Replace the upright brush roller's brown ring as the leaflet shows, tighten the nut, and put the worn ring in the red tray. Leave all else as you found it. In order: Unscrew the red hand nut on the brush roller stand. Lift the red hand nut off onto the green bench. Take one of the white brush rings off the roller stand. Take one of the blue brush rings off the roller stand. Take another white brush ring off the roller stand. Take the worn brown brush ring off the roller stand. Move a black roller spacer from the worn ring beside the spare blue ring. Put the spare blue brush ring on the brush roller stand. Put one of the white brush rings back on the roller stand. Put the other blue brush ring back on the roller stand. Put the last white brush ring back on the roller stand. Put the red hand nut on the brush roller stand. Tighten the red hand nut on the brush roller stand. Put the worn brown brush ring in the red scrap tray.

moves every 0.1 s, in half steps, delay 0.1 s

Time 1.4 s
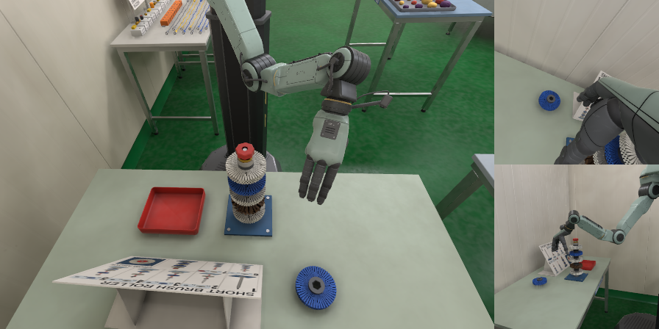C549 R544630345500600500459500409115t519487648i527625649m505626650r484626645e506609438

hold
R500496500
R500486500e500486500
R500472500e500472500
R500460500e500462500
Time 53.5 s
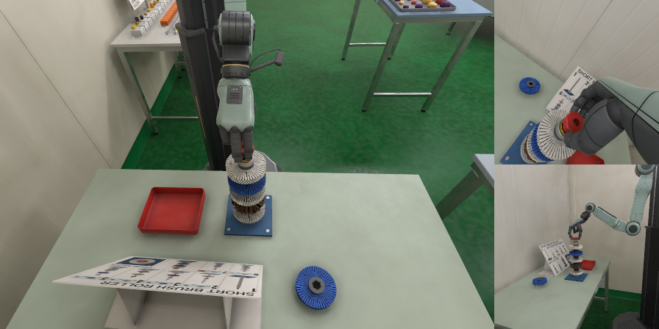C549 R494614359500600500498500400038t520527648i531584650m508585650r487551568e489596466

R500500500500430500500
R500500500500428500500t501521495
R501498499501426499500
R501498499501422499500i499490498
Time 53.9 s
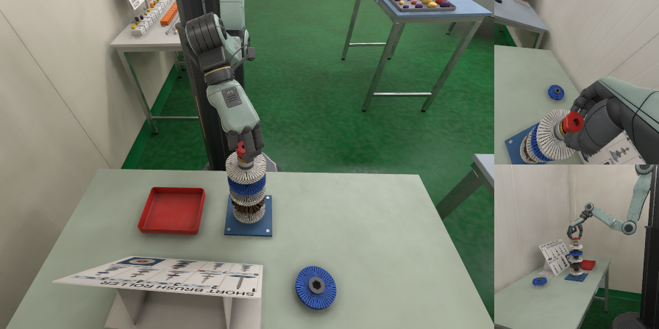C549 R494614359499600500550500413038t520527648i531584650m508585650r487552568e486595460

R501500499500418500500t501519496i499491498
R501500499500414500500t500509499i499496500m500496499
R500498500501410499500t499500500i500501500m500501500
R500498500503432500500t500500499
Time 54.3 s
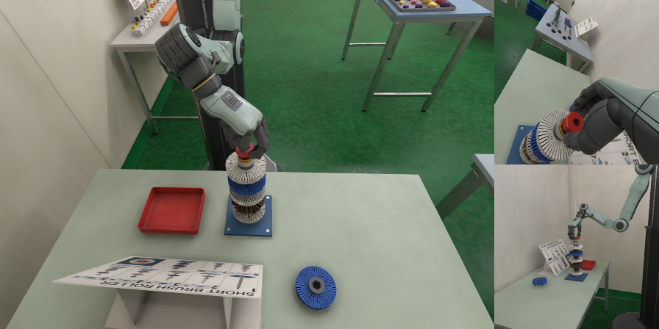C549 R494614359500600499592500461039t519526649i531584650m508585650r487552568e481591446

R501500499503470500500t500500499i500501500m500501500
R501500501503520500500t499500500i500501500m500501500
R500500503501566501500t499499500i500502500m500502500
R501500504500588500500t500495500i500505500m500505500r500499502
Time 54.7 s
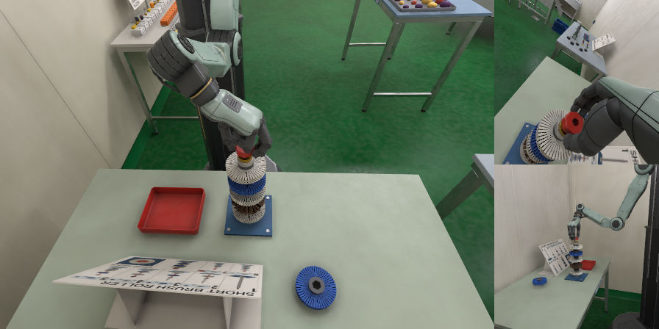C549 R494614358500600500595500468043t519524648i531586650m508587650r487552568e479588439

R503500503500588500500i500507500m500506500r500498506
R501502501499584501500r500499506
R499502499499580501500i500502500r500499507
R500500500499578501500t500502500i500499500m500499500r500498507
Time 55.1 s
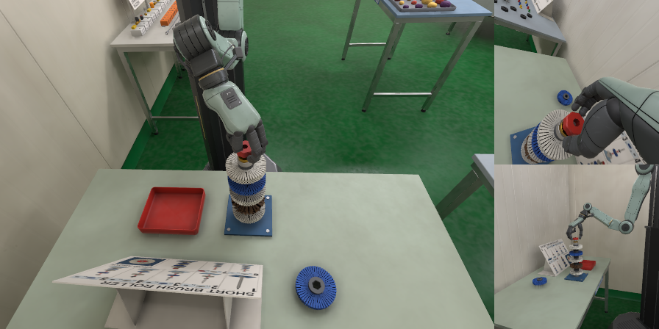C549 R494614359500600501555500417055t519519648i531593650m508593650r487550574e484594455

R501500501499574501500t500505500i500495500m500495500
R501500501499570501500t500507500i500492500m500492500
R500500500499568501500t500504500i500495500m500495500
R500500500499544501500t500503500i500495500m500495500
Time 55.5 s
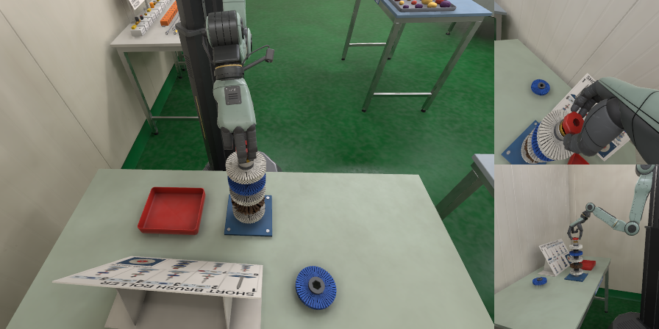C549 R494614359500600500503500400043t519525648i531587650m508587650r487548580e488596464

R501500499499516501500i499497500m500498500
Rt502518496i499491498m499491497r500501497
Rt504532491i498485496m499485494r500500496
R500498500500496500500t504534490i498485496m499485494
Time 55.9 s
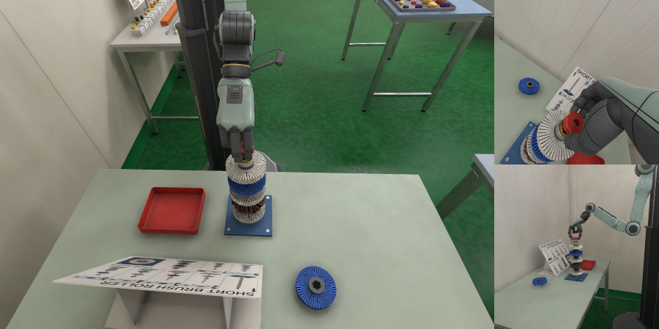C549 R494614359500600500490500401039t519526648i531584650m508585650r487549578e489596466

R500498500500476500500i498484496m500484495r500500497
R500498500500454500500t503530491m500485495r500500497
R500498500500444500500t503528493i499486497m500486496r500500497
R499498499500444500500t503525494i498487497m499488496r500500497
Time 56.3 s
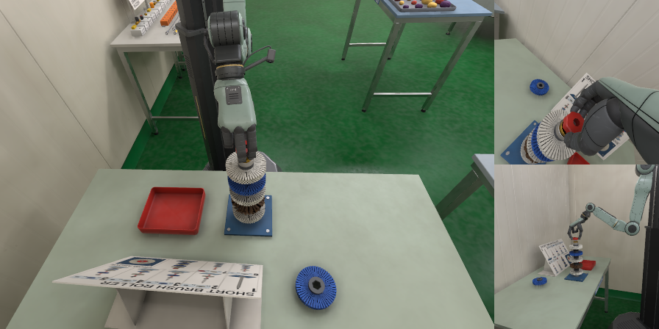C549 R494614359500600500514500401038t519527648i531584650m508584649r487548574e488596465

R500496500500464500500t502523495i498488498m499489497r500501497
R500494500500488500500t502520496i499490498m500490497r500501497
R500496500t501519496i499491498m500492498r500501497
Rt501517497i499492498r500501498
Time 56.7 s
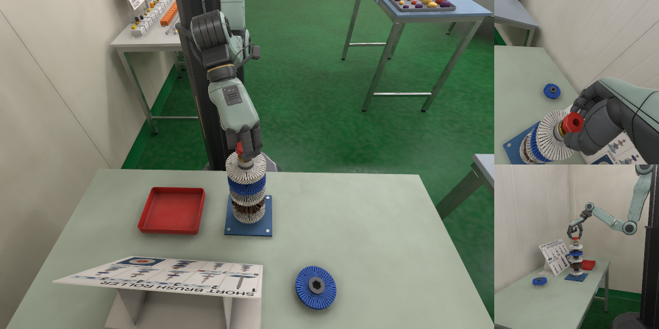C549 R494613359499600500535500406039t519526649i531584650m508584650r487549570e486595462

Rt501515497m500493498r500501498
Ri499493498r500502499
R500496500t501514497
R500480500t501516497
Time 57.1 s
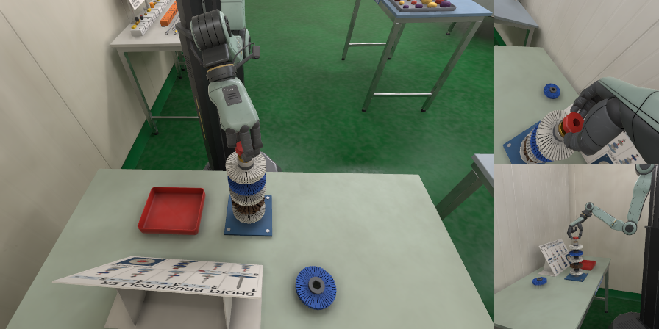C549 R494613359500600500535500406039t519526649i531584650m508584650r487551568e486595461

R501462501t501518496i499491498m500492497
R510466510500496500500t501519496m500491497
R522484520501492499500
R543510536501488499500t501520495
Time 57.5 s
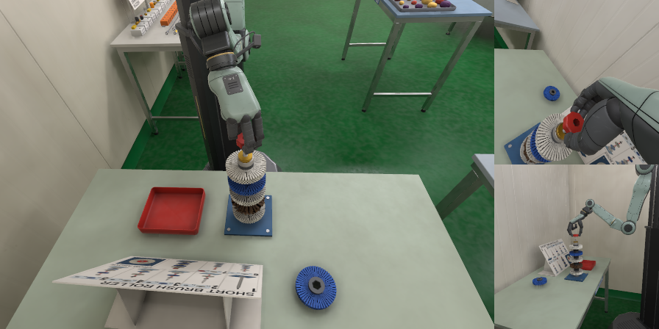C549 R495607360500600500537500407039t519526649i531584650m508584650r487552568e486595459

R562530552500486500500
R570544560500482500500
R569552559500480500500
R561564555500480500500
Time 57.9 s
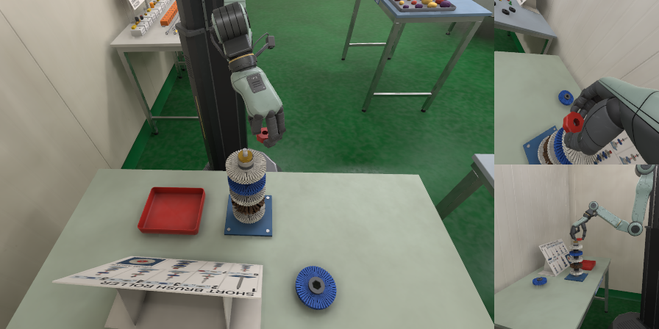C549 R509614371499600500548500412039t519527648i531584650m508584650r487552568e488596470

R555576547500480497500
R550584543500480497500t501520495i499490498m500490497
R549586542501480499500
R548586540500480500500
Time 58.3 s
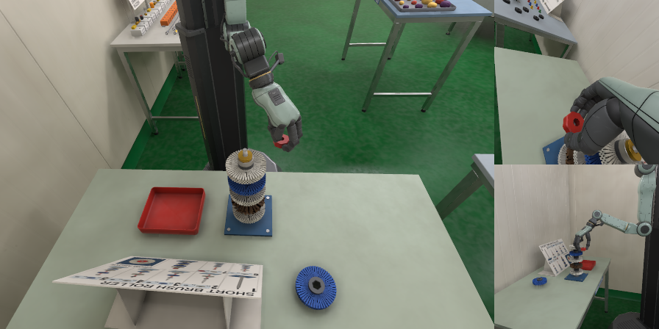C549 R521631382499600500561501421039t519527648i531584650m508584650r487552568e488597483

R542584537499482499500
R534568532500486497500
R524546522500490497500
R513524510499494499500
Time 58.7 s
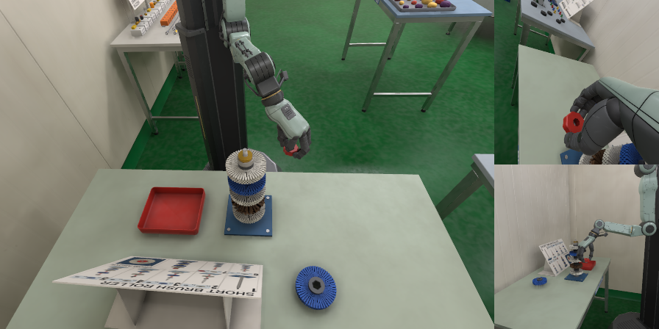C549 R530647389499600500570501429039t519527648i531584650m508584650r487552568e486596490

R506508503
hold
hold
hold
R499506499
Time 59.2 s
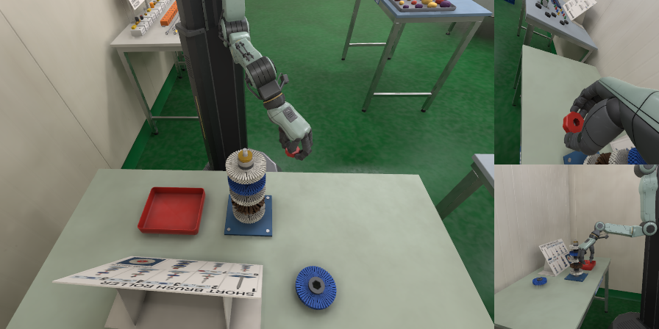C549 R531650390500600500571500430039t519527648i531584650m508584650r487552568e485596491

R499516499e500516500
R500528500e500534500
R500538500e500542500
R500548500e500540500
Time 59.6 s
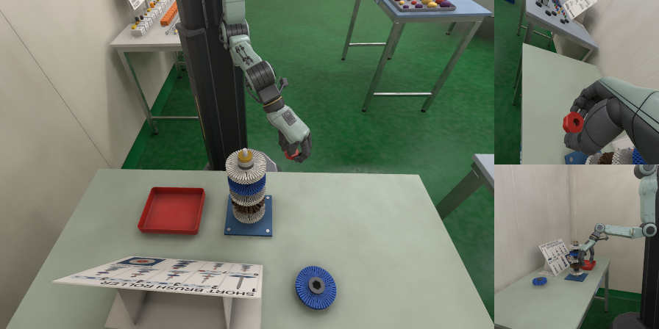C549 R531654390500600500571500430039t519527648i531584650m508584650r487552568e485600491

R500550500e500540500
R500544500e500540500
R500540500e500540500
R500538500e500540500
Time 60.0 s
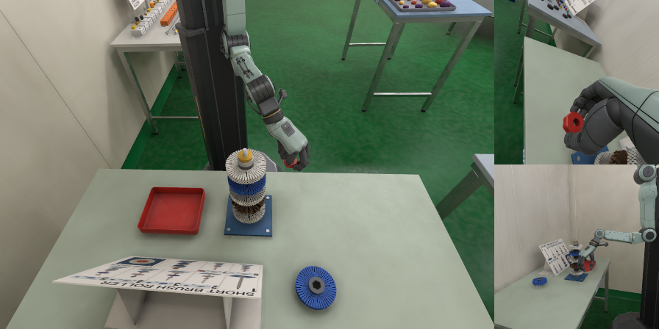C549 R531664390500600500571500430039t519527648i531584650m508584650r487552568e485609491

R500540500e500540500
R500536500e500540500
R500536500e500540500
R500540500e500540500
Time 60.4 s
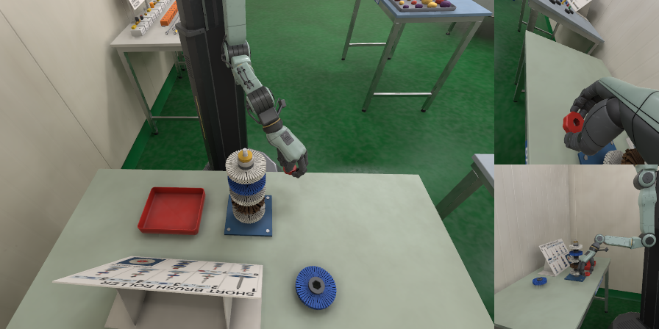C549 R531673390500600500571500430039t519527648i531584650m508584650r487552568e485618491

R500540500e500540500
R500538500e500540500
R500538500e500540500
R500540500e500540500
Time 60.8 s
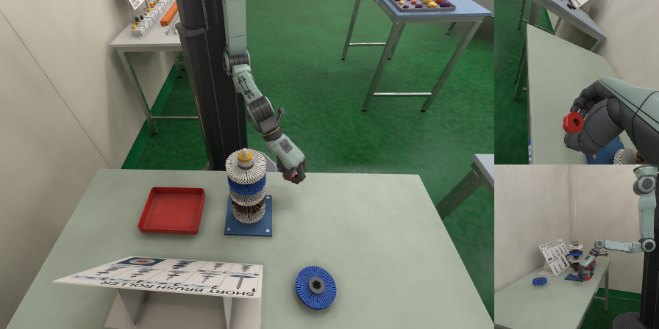C549 R531682390500600500571500430039t519527648i531584650m508584650r487552568e485627491

R500534500t502520496m499490497e500540500
R500524500e500538500
R500510500e500522500
hold
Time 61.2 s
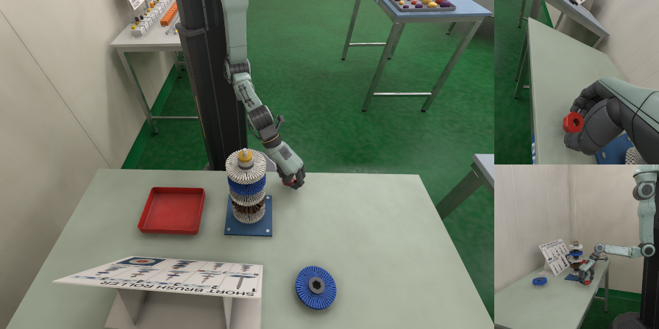C549 R531689390500600500571500430039t519527648i531584650m508584650r487552568e485636491

hold
hold
hold
R500508500t502519496i499491498m500491497
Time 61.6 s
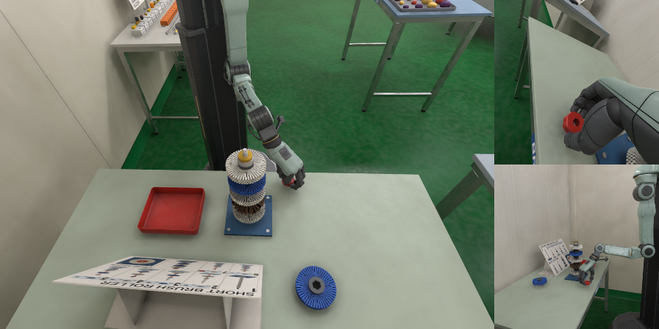C549 R531689390500600500571500430039t519527649i531584650m508584650r487552568e485636491

R500516500t501514497i499493499m500493498
R500518500t500505499i500498499m500498499
R500514500t500499500i500501500m499500500
R500508500m500501500
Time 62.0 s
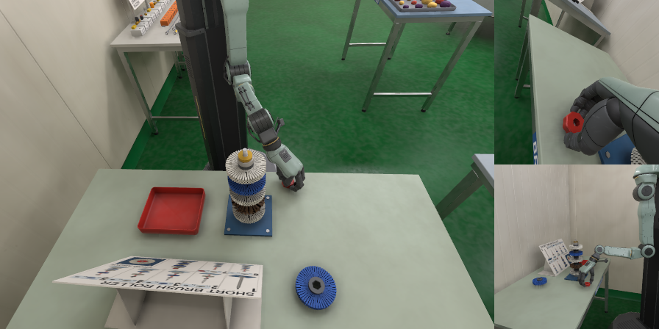C549 R531693390500600500571500430040t519526649i531585650m508585650r487552568e485636491

Ri500501500
Rt500499500i500501500m500501500
Rt500497500i500503500m500503500
Rt500494500i500506500m500508500r500499503
Rt500492500i500509500m500510500r500497507
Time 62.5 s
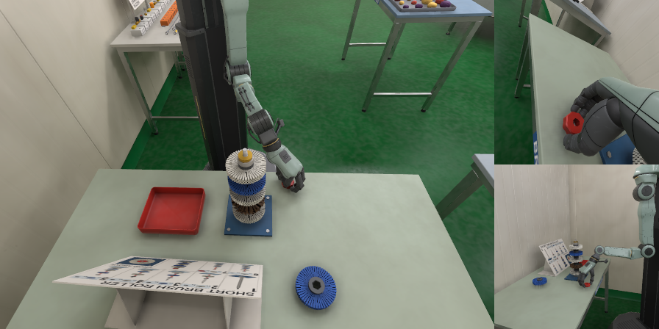C549 R531693390500600500571500430046t519523649i531588650m508588650r487552568e485636491

Rt500490500i500510500m500510500r500497508
Rt500491500i499509500m500509500r500499507
R500494500t500501500i499499500m500499500r500500505
R500474500t500501500i499500500m500499500
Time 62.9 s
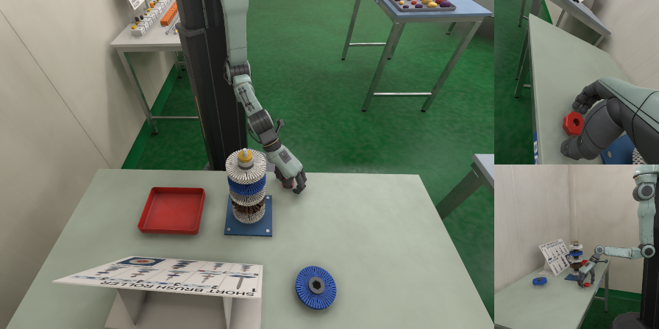C549 R531693390500600500571500430069t519512649i531600650m508601650r487549577e485636491

R499452496501504499500t500497500i500503500m500503500
R496430479503512497500t500492500i500509500m500508500
R493414462506522494500t500490500i500510500m500510500
R489410452507528493500t500489500i500510500m500510500
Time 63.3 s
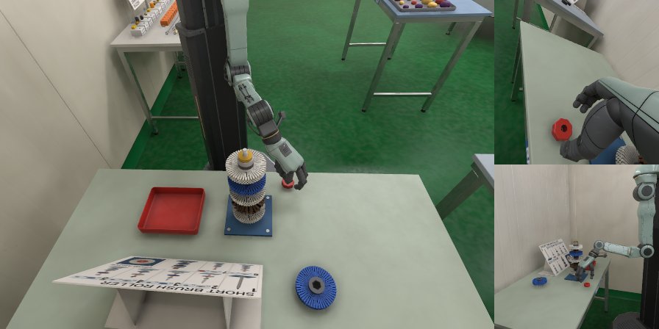C549 R530680387502600501567499425077t519508649i530604650m508604650r487549579e486636490

R488410450507528493500t500489500i500510500m500511500
R488410450506530494500t500489500i500510500m500511500
R489408449504530493500t500490500i500510500m500511500
R488408448503530492500t501492499i500505500m500509500
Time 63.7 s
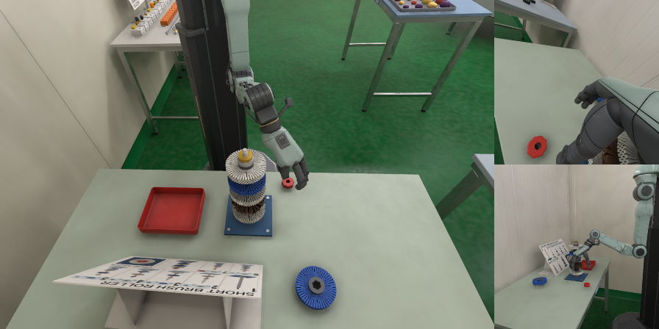C549 R528660376508600504548500412106t519494649i531619650m508619650r487549579e489637478

R488410448504530490500i500505499
R488412450506530492500
R488410450503530492500t500499500
R488410450502528493500
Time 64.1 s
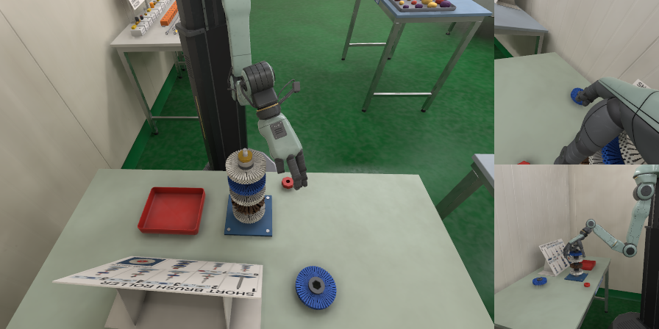C549 R526640365517598505526500403115t520488648i531625649m508626650r487549579e491635461

R488410453502528493500
R485410453502532490500
R482414456500532489500
R479424464499532490500
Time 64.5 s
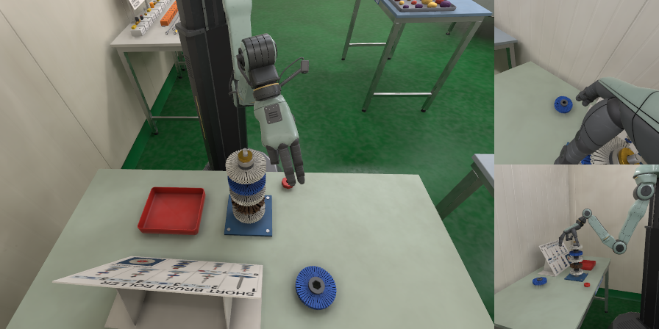C549 R523620354525597501502500400115t520487647i531626649m508626650r487549579e494630443

R475436471499534490500
R471450481499534490500
R466462491499532490500
R460474499497532491500
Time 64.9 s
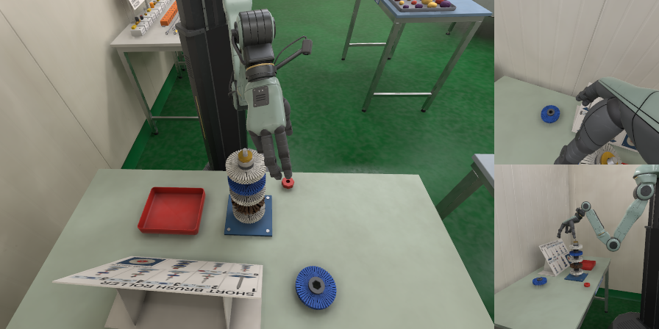C549 R517607348532594492476500403115t520487647i531626649m508626650r487549579e495625432

R457486508497534491500
R453500518496534490500
R449512528494534491500
R446526536494532491500
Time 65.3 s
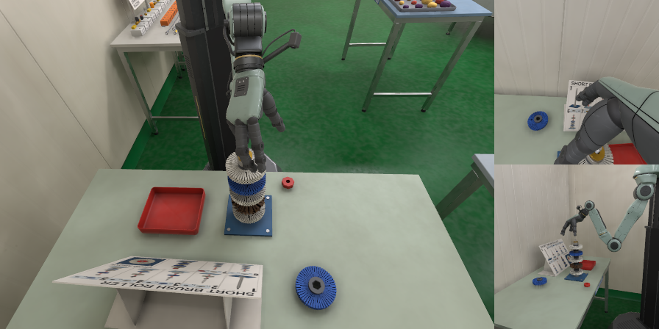C549 R507604350536591481452500412115t520487647i531626649m508626650r487549579e493626434

R441538543494532491500
R440548550494532494500
R443550553494530494500
R456542543496522496500
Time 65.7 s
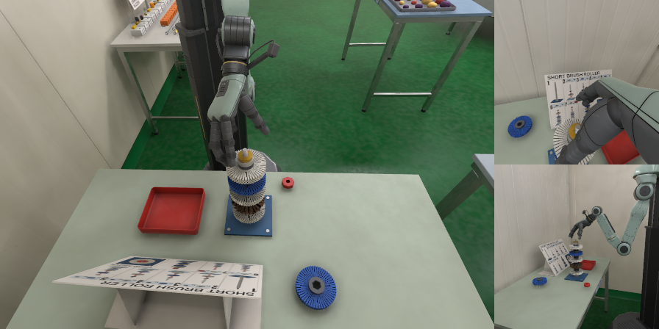C549 R494613360535588468432500427115t520487647i531626649m508626650r487549579e490633452

R471530528497514497500
R486516511
hold
hold
